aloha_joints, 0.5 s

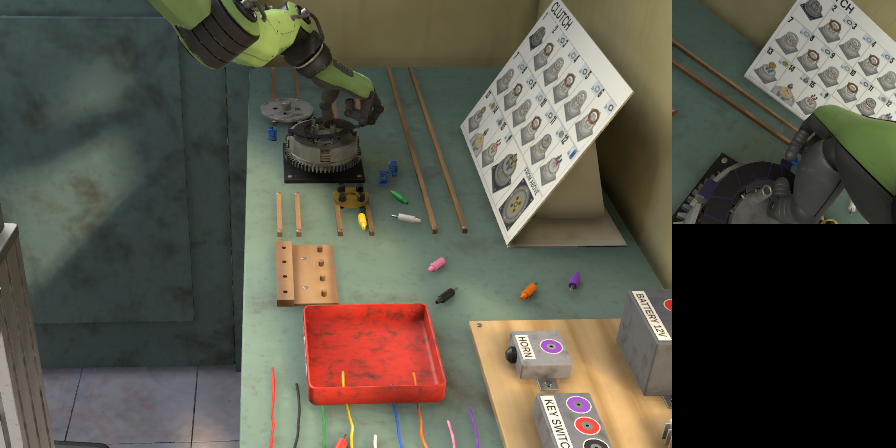R joints -4 41 75 -69 87, 366 -574 70, -1 -7 -100, 11 -99 7, 13, tips 17 27 107, 17 66 107, 6 45 63, -10 42 56. Torso joints 918. Base. Camera -1152 -597 814, 85 3 -53, 5 -100 3
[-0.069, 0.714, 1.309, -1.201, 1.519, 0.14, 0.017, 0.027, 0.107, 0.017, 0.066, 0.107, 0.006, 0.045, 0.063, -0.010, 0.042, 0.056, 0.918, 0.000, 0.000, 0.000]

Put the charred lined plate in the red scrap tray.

[-0.116, 0.779, 1.474, -1.349, 1.556, 0.00, 0.017, 0.036, 0.103, 0.018, 0.058, 0.104, 0.006, 0.044, 0.063, -0.010, 0.042, 0.056, 0.918, 0.000, 0.000, 0.000]
